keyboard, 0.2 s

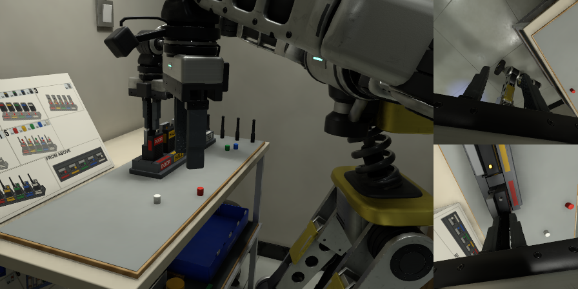R -163 227 943, 0 100 0, 92 0 -40, 14. L -31 141 447, 0 100 0, -32 0 95, 54. Base. Camera 1180, 1 28 96, 100 -4 0

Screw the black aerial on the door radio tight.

R> z15
